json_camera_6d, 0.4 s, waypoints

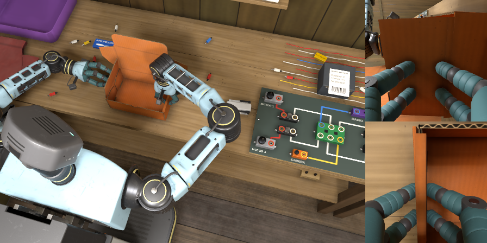R -57 -94 1279, 5 41 91, -96 -22 15, 3, tips 18 -13 131, 19 5 130, -19 5 130, -19 -14 131. L -291 -170 1262, 96 28 1, -11 36 93, 23, tips 18 19 131, 19 -20 131, -19 -20 131, -19 20 131. Base. Camera 1181, -4 -40 -91
{"right": {"position": [-0.057, -0.094, 1.279], "rotation": [-0.260, 0.887, -0.381, -0.965, -0.220, 0.146], "gripper": 0.003, "thumb": [0.018, -0.013, 0.131], "index": [0.019, 0.005, 0.130], "middle": [-0.019, 0.005, 0.130], "ring": [-0.019, -0.014, 0.131]}, "left": {"position": [-0.291, -0.170, 1.262], "rotation": [-0.255, 0.889, -0.379, -0.111, 0.363, 0.925], "gripper": 0.023, "thumb": [0.018, 0.019, 0.131], "index": [0.019, -0.020, 0.131], "middle": [-0.019, -0.020, 0.131], "ring": [-0.019, 0.020, 0.131]}, "base": [0.000, 0.000, 0.000]}

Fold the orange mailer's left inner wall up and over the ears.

{"right": {"position": [-0.057, -0.094, 1.278], "rotation": [-0.268, 0.886, -0.378, -0.962, -0.230, 0.144], "gripper": 0.000, "thumb": [0.018, 0.011, 0.118], "index": [0.019, -0.028, 0.104], "middle": [-0.019, -0.027, 0.105], "ring": [-0.019, 0.024, 0.106]}, "left": {"position": [-0.283, -0.160, 1.279], "rotation": [-0.256, 0.887, -0.385, -0.507, 0.216, 0.834], "gripper": 0.037, "thumb": [0.018, 0.027, 0.132], "index": [0.019, -0.024, 0.131], "middle": [-0.019, -0.024, 0.131], "ring": [-0.019, 0.025, 0.131]}, "base": [0.000, 0.000, 0.000]}
